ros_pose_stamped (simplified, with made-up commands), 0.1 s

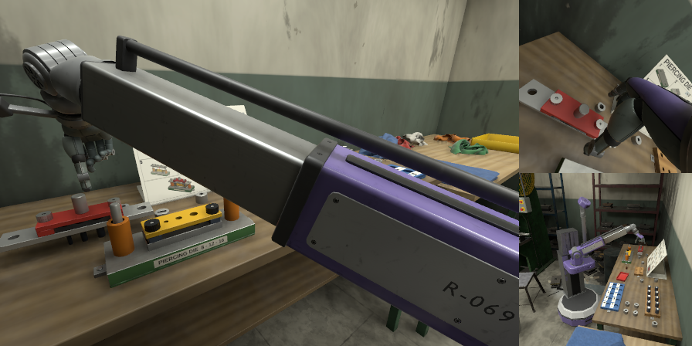R 317 764 152, 0 -1 -100, 79 61 -1, 64, tips 15 -10 122, 15 103 118, 7 36 87, -9 31 78, -18 32 70. Base. Camera -104 337 323, 93 14 -33, 15 -99 0
pose: {position: {x: 0.3169, y: 0.7642, z: 0.1516}, orientation: {x: 0.442, y: 0.897, z: -0.004, w: 0.002}}
gripper: {position: 0.0644}
thumb: {thumb_x: 0.0153, thumb_y: -0.0097, thumb_z: 0.1223}
index: {index_x: 0.0152, index_y: 0.1034, index_z: 0.1185}
middle: {middle_x: 0.0066, middle_y: 0.0360, middle_z: 0.0874}
ring: {ring_x: -0.0088, ring_y: 0.0310, ring_z: 0.0780}
little: {little_x: -0.0183, little_y: 0.0319, little_z: 0.0701}
base: {forward: 0.0000, left: 0.0000, turn_left: 0.000}

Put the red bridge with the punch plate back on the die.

pose: {position: {x: 0.3061, y: 0.7913, z: 0.1564}, orientation: {x: 0.414, y: 0.910, z: -0.002, w: 0.000}}
thumb: {thumb_x: 0.0149, thumb_y: -0.0094, thumb_z: 0.1215}
index: {index_x: 0.0154, index_y: 0.1032, index_z: 0.1193}
middle: {middle_x: 0.0062, middle_y: 0.0367, middle_z: 0.0881}
ring: {ring_x: -0.0088, ring_y: 0.0309, ring_z: 0.0774}
little: {little_x: -0.0183, little_y: 0.0324, little_z: 0.0701}
base: {forward: 0.0001, left: 0.0002, turn_left: 0.000}
